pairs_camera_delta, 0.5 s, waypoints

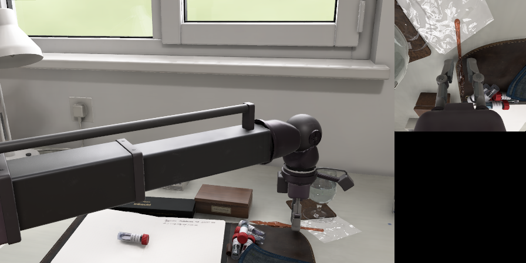R 205 188 846, 1 95 32, -17 32 -93, 20. Camera 459, -1 -95 -30

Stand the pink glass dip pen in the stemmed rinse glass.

position x=+0 y=+5 z=+2 rotation rx=-0.1 ry=+0.1 rz=-0.1
